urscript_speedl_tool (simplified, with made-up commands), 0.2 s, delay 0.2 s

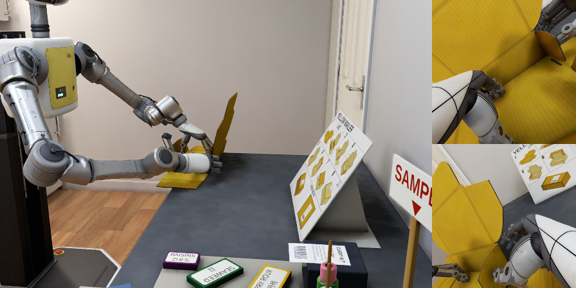R -38 459 1477, 18 35 92, 98 0 -19, 45, tips 14 21 134, 25 81 135, 6 82 135, -12 82 132. L -83 498 1656, 2 100 0, -99 2 16, 94, tips 10 4 133, 25 -106 136, 7 -106 135, -11 -107 131. Base. Camera 1275, 0 26 97, 100 1 0

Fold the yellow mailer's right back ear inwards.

right: speedl(in_tool([0.013, 0.004, 0.051, 0.01, 0.10, 0.00]), a=5)
right: rq_move(165)
right: set_thumb([0.004, 0.039, -0.005])
right: set_index([0.000, -0.023, -0.002])
right: set_middle([0.000, -0.016, -0.003])
right: set_ring([0.000, -0.021, 0.000])
left: speedl(in_tool([0.000, 0.000, 0.000, 0.00, 0.00, 0.00]), a=5)
left: rq_move(29)
left: set_thumb([0.000, 0.000, 0.000])
left: set_index([0.000, 0.000, 0.000])
left: set_middle([-0.001, 0.000, 0.005])
left: set_ring([0.000, 0.000, 0.000])
set_base([0.000, 0.000, 0.00])
